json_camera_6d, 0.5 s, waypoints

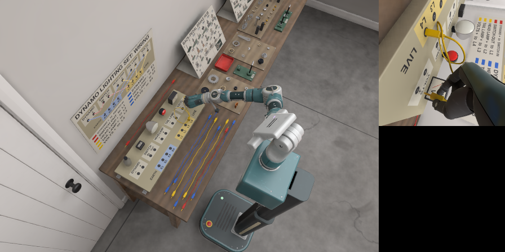R -16 -166 1695, -53 -33 78, -77 58 -27, 2, tips 16 34 125, 16 57 125, 7 44 65, -10 42 57, -22 41 52. Base. Camera 1482, 2 -46 -89
{"arm": {"position": [-0.016, -0.166, 1.695], "rotation": [0.361, 0.748, 0.557, -0.770, 0.576, -0.273], "gripper": 0.002, "thumb": [0.016, 0.034, 0.125], "index": [0.016, 0.057, 0.125], "middle": [0.007, 0.044, 0.065], "ring": [-0.010, 0.042, 0.057], "little": [-0.022, 0.041, 0.052]}, "base": [0.000, 0.000, 0.000]}

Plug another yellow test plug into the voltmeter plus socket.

{"arm": {"position": [-0.018, -0.160, 1.705], "rotation": [0.371, 0.745, 0.554, -0.770, 0.580, -0.265], "gripper": 0.000, "thumb": [0.017, 0.041, 0.123], "index": [0.017, 0.050, 0.124], "middle": [0.007, 0.045, 0.064], "ring": [-0.010, 0.042, 0.057], "little": [-0.022, 0.041, 0.052]}, "base": [0.000, 0.000, 0.000]}
